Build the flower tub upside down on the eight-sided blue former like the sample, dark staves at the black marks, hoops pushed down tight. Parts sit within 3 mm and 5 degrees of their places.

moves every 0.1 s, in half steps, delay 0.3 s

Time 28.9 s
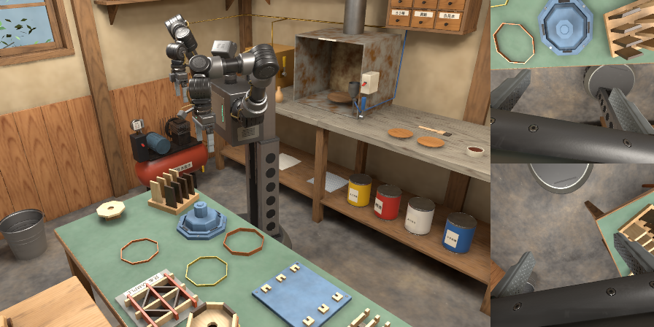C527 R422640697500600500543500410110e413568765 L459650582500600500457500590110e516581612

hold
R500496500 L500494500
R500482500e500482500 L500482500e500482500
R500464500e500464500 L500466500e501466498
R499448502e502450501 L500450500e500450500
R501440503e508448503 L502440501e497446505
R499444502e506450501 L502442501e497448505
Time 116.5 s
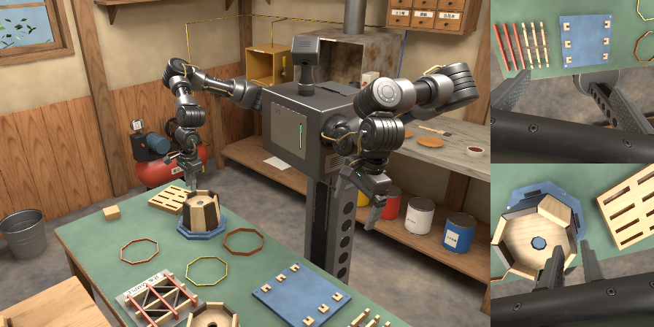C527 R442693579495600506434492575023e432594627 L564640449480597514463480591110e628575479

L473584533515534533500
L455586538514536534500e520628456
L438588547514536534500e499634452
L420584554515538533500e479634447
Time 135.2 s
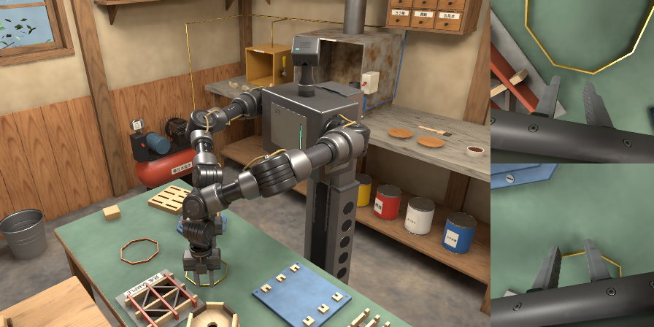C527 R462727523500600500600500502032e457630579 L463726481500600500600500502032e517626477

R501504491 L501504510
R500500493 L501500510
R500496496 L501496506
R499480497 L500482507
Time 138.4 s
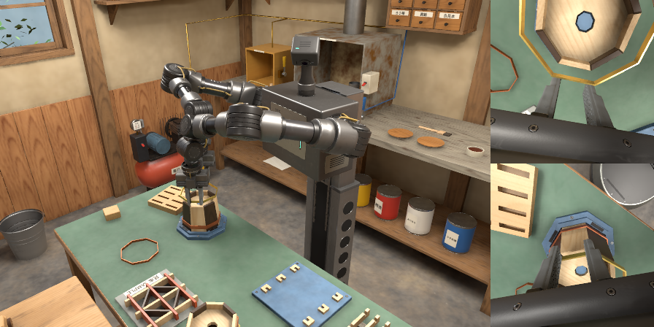C527 R453693588500600501600500494032e427600638 L450693549500600499600500494032e498603516

R500538496 L501540506
R500544496 L500546504502500501500
R500552496 L500554504
R502558497 L501560506
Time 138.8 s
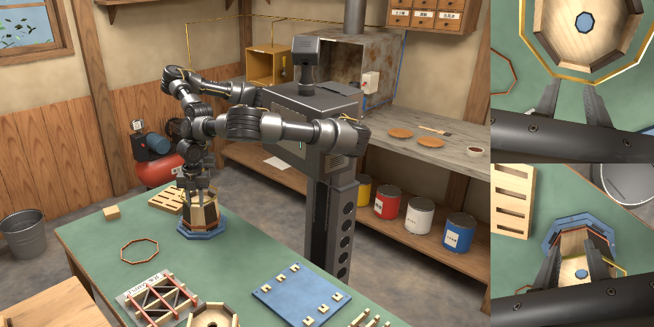C527 R453697588499600501600501493033e426604637 L450697549500600499600500494032e497606516

R500556496 L501556506
R500546496 L501546506
R500526496 L500526504
hold
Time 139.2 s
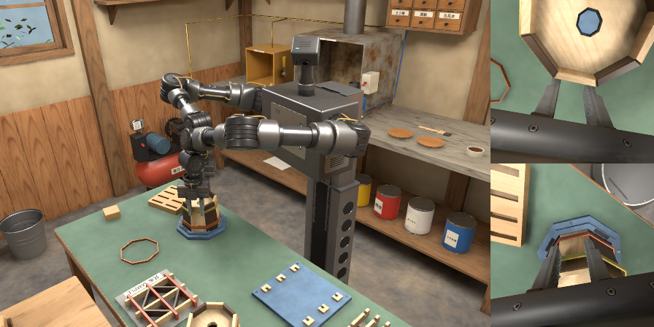C527 R453706588500600501600501493032e425610635 L450706549500600499600500494032e496612516

hold
hold
R502498501e502492501 L502500501
R502498504 L504498498
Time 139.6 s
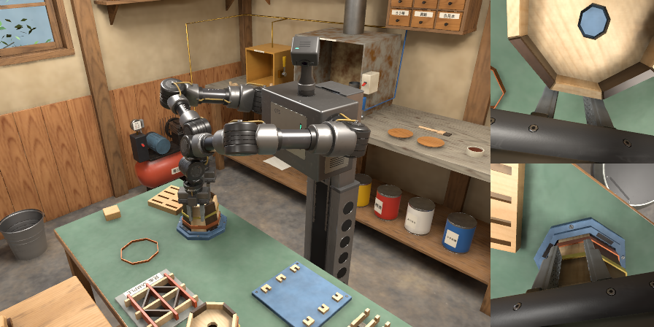C527 R453711588499600501600501493032e424615634 L450711549500600499600500494032e495616516

R502490504 L504488498
R502482501 L501478498
R500482496 L500480504
R501492491 L500490507
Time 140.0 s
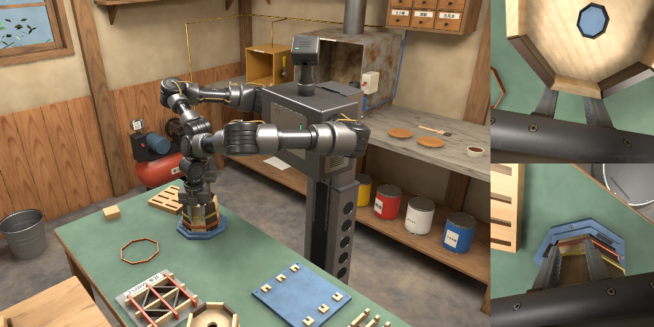C527 R453711589499600500600501493032e425614634 L450711549500600500600500494032e495616515

R500504493 L500504507
R499512494 L501512503
R500514500 L500516500
R500516500 L500516500
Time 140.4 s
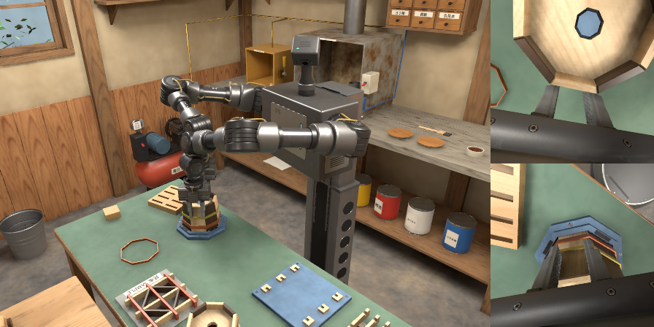C527 R453708588499600500600501493032e425612634 L450708550500600500600500494032e496614515

R502516501 L500516500
R500516500 L500518500
R499512502 L500516500
hold
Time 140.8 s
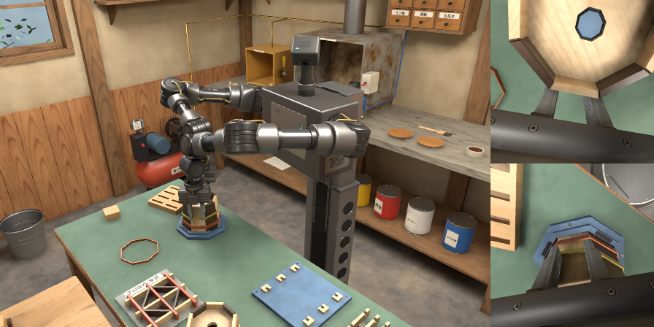C527 R453711587499600500600501493032e425615633 L450710550500600500600500494032e495616516

hold
R498488503 L499490497e504484498
R497462505 L500464493
R492422502502496501500 L504424486502498501500
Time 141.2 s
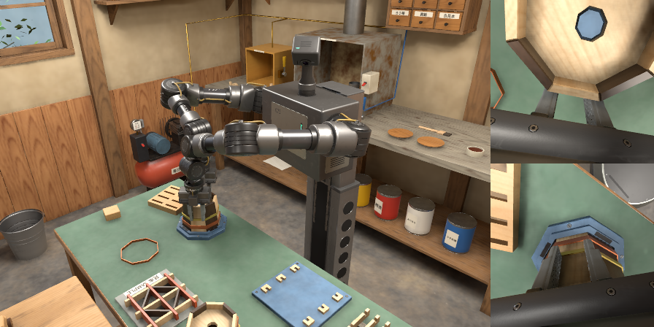C527 R453712587500600499600500493032e424615634 L450711550500600500600500494032e495617516

R485398491502488501497 L514398473502494501500
R455418458500466500500e517438499 L541414438500484500500
R424456425500446500500e516466470 L563450402500474500500
R401490401501432498500e516490444 L577482379500466500500
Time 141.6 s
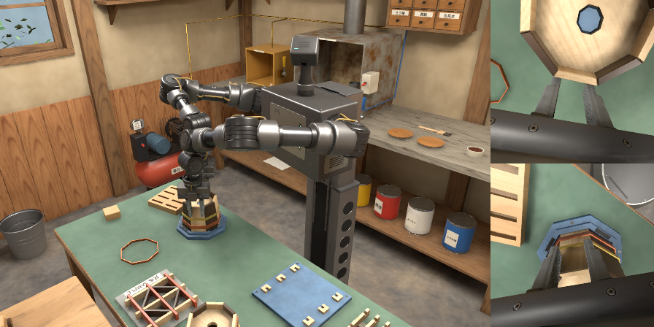C527 R451700588499600500600501496032e426606636 L451700548500600501600500495032e498608512

R392500393502428501496e520500425 L578492370500464500500
R393500396500426500500e526504413 L582492372499464497500
R397500401499428502500e533506405 L583488377499466497500
R396510403497428501500e540520390 L584488380500466500500
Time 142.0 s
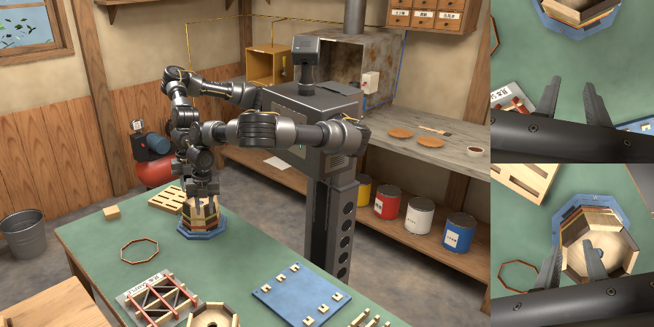C527 R438694574500600500596499529025e428602632 L462693531499600500599501512032e506603497

R399526405499430502496 L582490379500466500500
R410560414499438502500 L580492378500466500500e602478429
R431590429499452502500e545608394 L572494387499468497500e595472446
R457618459499470502500e530628425 L559492412499474497500e578478461
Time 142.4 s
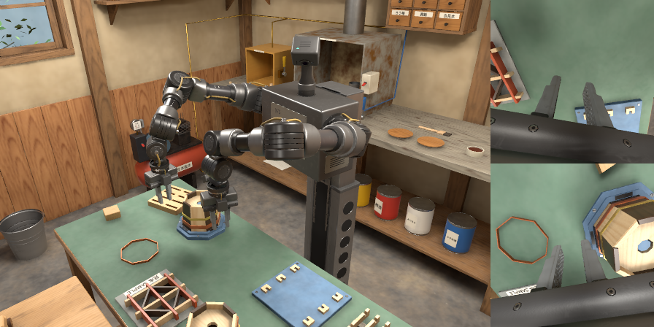C527 R418695556501600500572499569021e434603614 L477691508499600500594501534032e523602477

R479624485e521624454 L541494441499482497500
R493608500e513596480 L521496470
R499580502e510566487 L507498488
R502542501499500502500e505538496 L501498498500500500500
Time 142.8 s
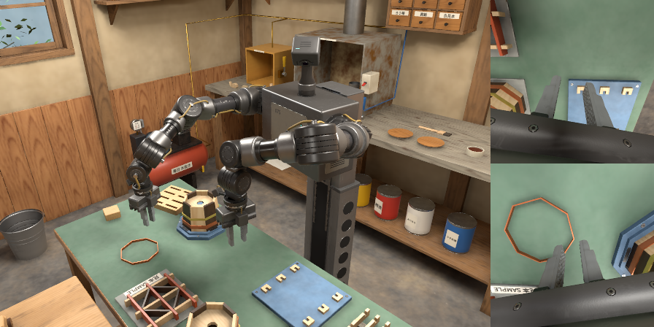C527 R407715544501600500550499587021e443626592 L491690487500600500585500552032e544598464

R502518501e500516500
Re496502502
hold
hold
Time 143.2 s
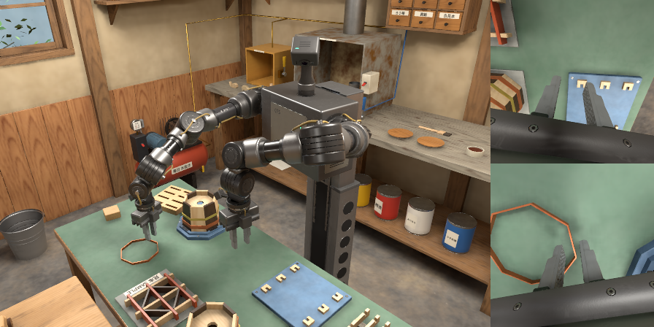C527 R406725544500600500550500587021e445635590 L492689485500600500585500553032e545598463

R500510500
R500518500
R499524502
R499520502
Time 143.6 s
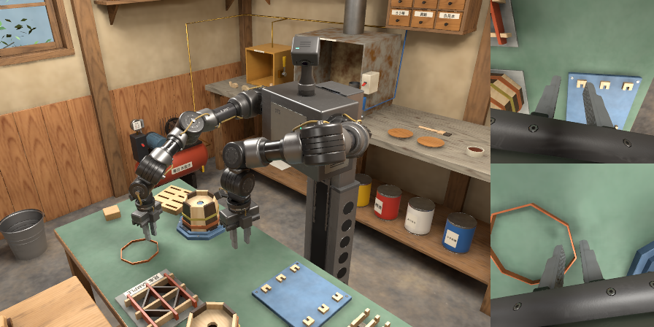C527 R406725544500600500550500587021e445635591 L492689485500600500585500553032e545598463

R499514502
hold
hold
R500498500500500500478
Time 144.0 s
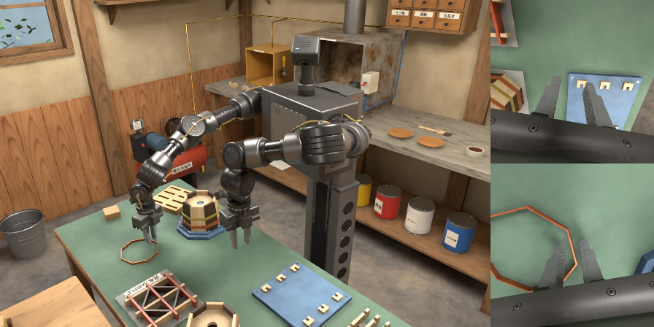C527 R406729544500600500550500587021e446638590 L492689485500600500585500553032e545598463

hold
hold
hold
R500498500
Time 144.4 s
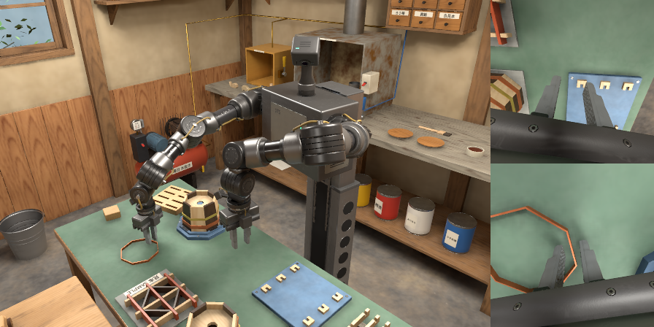C527 R406729544500600500550500587017e446639590 L492689485500600500585500553032e545598463

R500480500
R500456500
R500424500
R502402501
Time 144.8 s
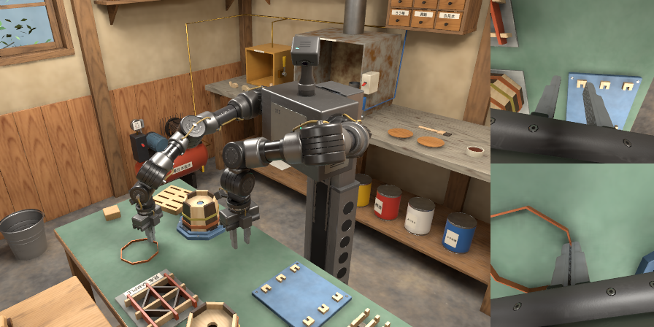C527 R406729544500600500550500587001e446638590 L492689485500600500585500553032e545598463

R500388500
R502384501
R510388506
R524396515500504500500
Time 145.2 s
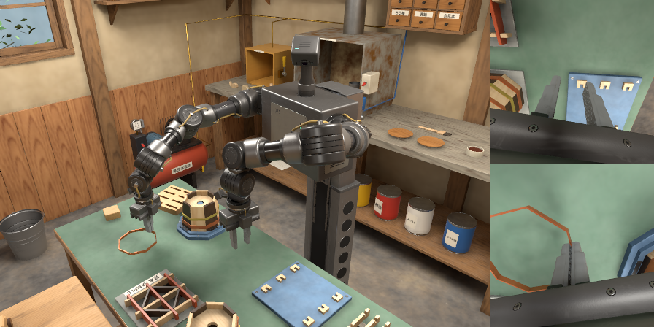C527 R406715544500600500550500587001e443630592 L492689485500600500585500553032e545598463

R551428532500508500500
R577464547500512500500e457442589
R598488563500516500500e456450598
R604496567500518500500e468456586
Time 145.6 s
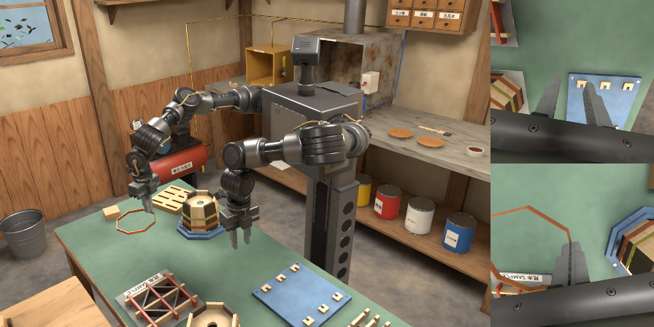C527 R409695545500600500551500586001e442614597 L492689485500600500585500553032e545598463

R611500568501518498500e476464572
R612502567499518497500e482476559
R613500565499518497500e486486550
R610502566499518497500e487496539
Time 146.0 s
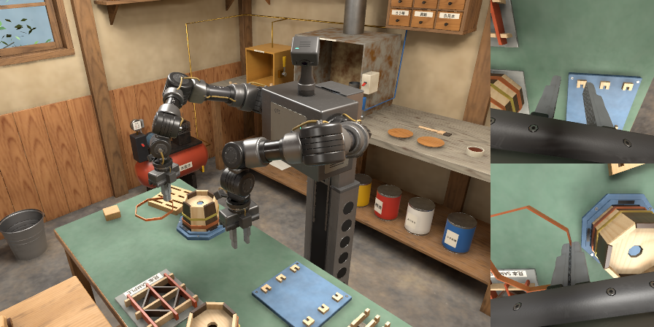C527 R429692558499600500560501580001e433603617 L492689485500600500585500553032e545598463

R607502566501518498500e493496526
R604502564501518498500e498494515
R590502553501516498500
R569500540501512498500
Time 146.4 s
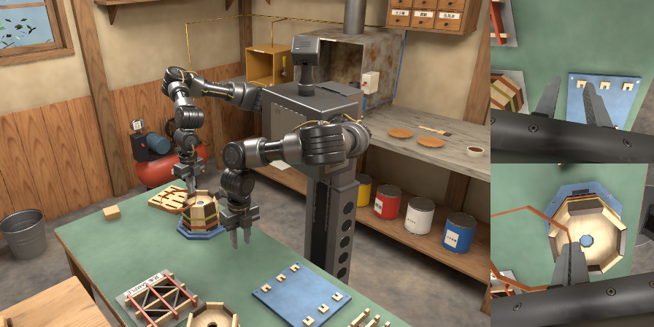C527 R449692571499600499569501572001e431600625 L492689485500600500585500553032e545598463

R542502524
hold
hold
hold
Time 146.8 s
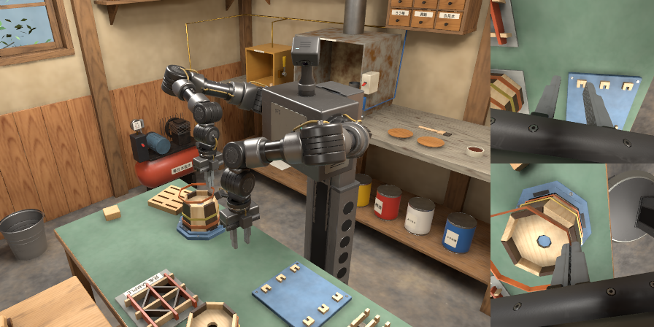C527 R462692579499600499575501567001e431599626 L492689485500600500585500553032e545598463

hold
hold
hold
R500504500505502491500
R500512500511502486500
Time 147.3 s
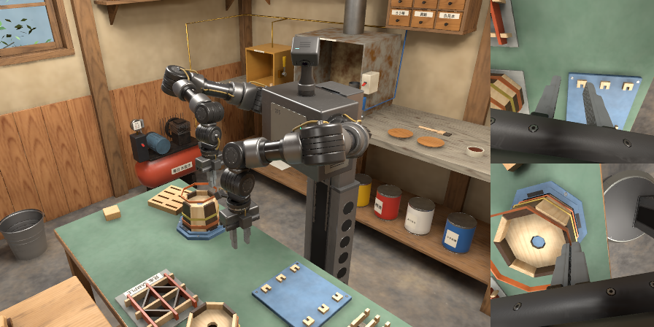C527 R463692579499600500575500566001e431600625 L492689485500600500585500553032e545598463

R498520499511500486500
R498524499
R500526500
R500524500499500502524
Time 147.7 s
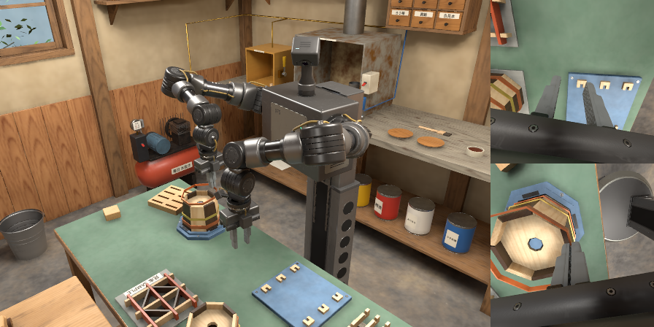C527 R463693579505600504575493566001e430601625 L492689485500600500585500553032e545598463

R500516500
hold
R500500500
hold
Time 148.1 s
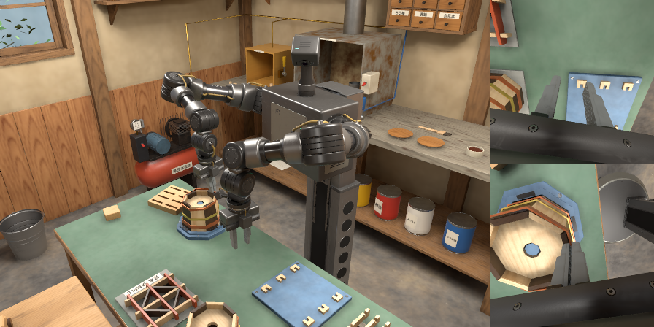C527 R463698579507600506575491566002e429606623 L492689485500600500585500553032e545598463

hold
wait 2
R499492502500506500500 L488502519500504500500
R495486504500510500500 L476504539500510500500
R491482506499516502500 L455506573500518500500
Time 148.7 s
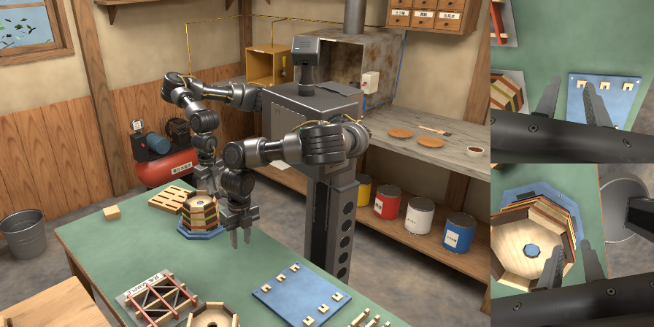C527 R463698579506600506575491566025e429606623 L492689485500600500585500553032e545598463

R489484510501522503503 L438506596500526500500
R484488514500534504500 L426508616499532502500e399500572
R480494518500542504504 L423510621500534500500e399498583
R477498519499548506500 L422510623500534500500e400500593
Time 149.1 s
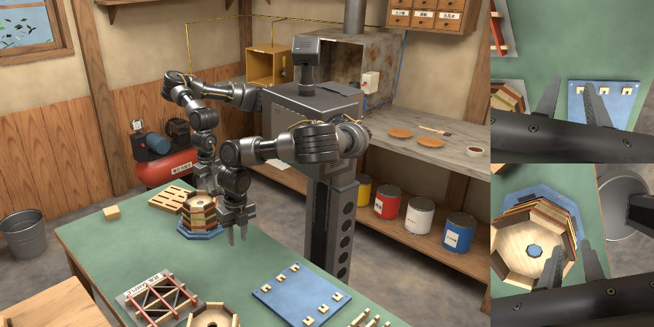C527 R462696580506600505579492560025e429604626 L487690494500600500589500546032e535599469

R476500520499550506500 L422510623500534500500e406506599
R476500520499552506500 L420510625499534502500e411510605
R477500519499550506500e498488527 L422512623502532501500e420512610
R481500516497544505503e500486523 L423510621502532501500
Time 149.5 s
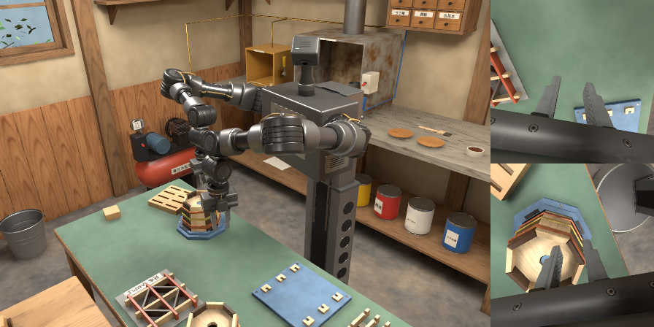C527 R459695582505600503591494540029e428604629 L474692513500600500596500528032e520599481

R484500514498534503500e500490519 L429510611500530500500
R489500510499526502500e497498517 L445506588499524502500
R490500508499522502500 L461506563501518503500
R493500503499514502500 L480502532
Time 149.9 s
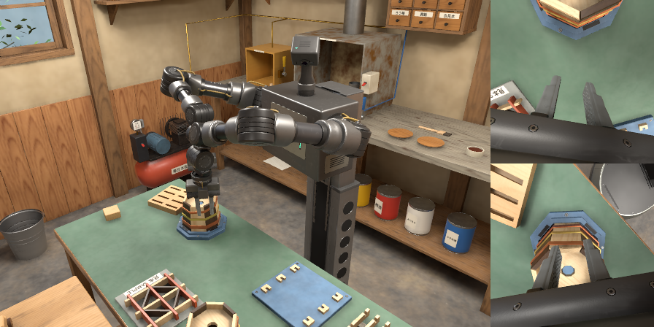C527 R455695586501600501600499509032e427602634 L459694537500600500600500507032e505601502

L493502512502504501500
R501500498
hold
hold
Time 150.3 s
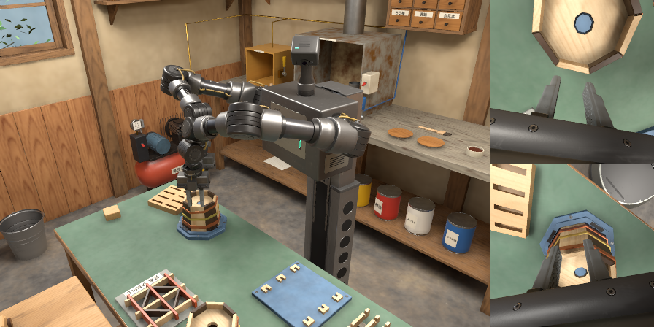C527 R452695588500600500600500494032e427602637 L450695550500600500600500494032e498603517

R500506500 L500510500
R501512498 L500520500
R501518498 L500528500
R499518497 L500528500
